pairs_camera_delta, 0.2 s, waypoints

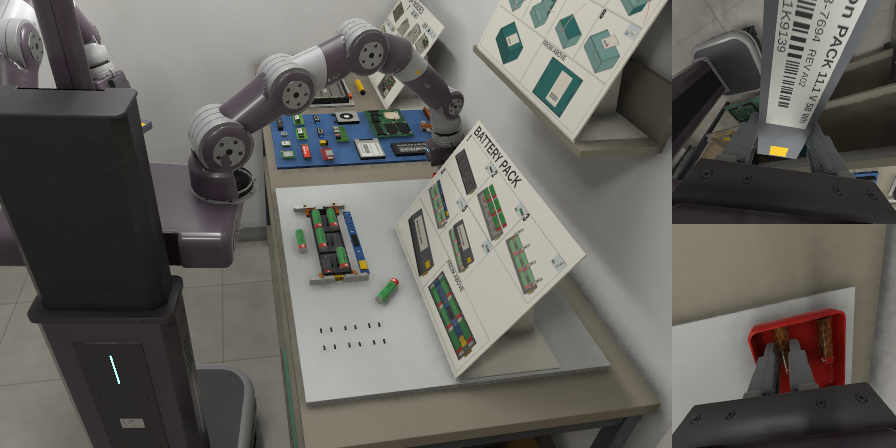R 281 -105 1373, 16 76 63, 97 -23 3, 17. L -556 -271 1456, 28 84 47, 41 -54 73, 59. Base. Camera 781, 4 -79 -61

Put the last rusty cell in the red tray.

R: position x=+0 y=+2 z=+1 rotation rx=+0.0 ry=-0.2 rz=+0.2 grip=+10 | L: position x=+0 y=+0 z=+0 rotation rx=-0.1 ry=-0.8 rz=-0.3 grip=-11 | base forward=+0 left=+0 turn_left=+0.0
